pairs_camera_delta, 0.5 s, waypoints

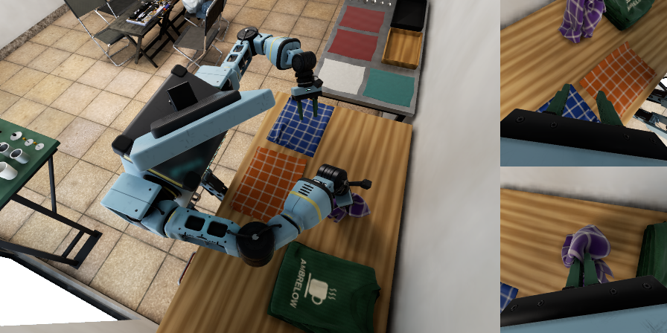R 364 119 917, 56 41 72, 4 86 -52, 4. L 241 -212 1041, 18 89 41, -97 22 -7, 50. Base. Camera 1852, -5 -51 -86

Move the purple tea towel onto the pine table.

R: position x=-24 y=+18 z=+72 rotation rx=-0.2 ry=-6.2 rz=+3.8 grip=-1 | L: position x=+0 y=+0 z=+0 | base forward=+0 left=+0 turn_left=+0.0
